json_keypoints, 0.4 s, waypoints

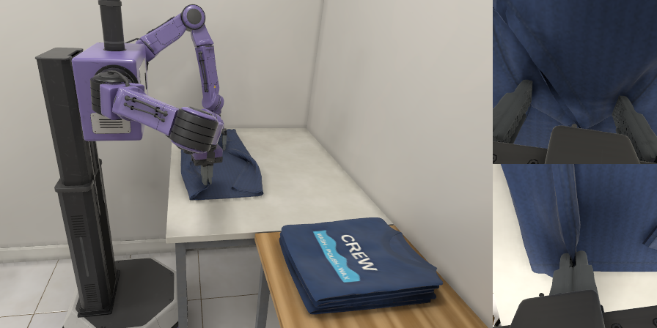R 329 -133 55, 0 0 -100, 97 24 0, 5. L 384 246 17, 0 0 -100, 100 -3 0, 94. Base. Camera 244 -1195 638, 18 88 -44, 98 -18 6
{"right": {"points": [329.2, -133.8, 175.4, 317.4, -136.4, 55.4, 341.4, -130.5, 55.5]}, "left": {"points": [383.4, 245.2, 136.6, 440.4, 244.3, 16.6, 326.7, 247.1, 16.6]}, "base": [0.0, 0.0, 0.000]}

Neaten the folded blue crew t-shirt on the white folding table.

{"right": {"points": [324.4, -151.5, 174.9, 314.0, -151.9, 55.0, 334.0, -151.3, 54.9]}, "left": {"points": [383.3, 245.2, 135.7, 440.1, 244.1, 15.7, 326.4, 247.0, 15.8]}}
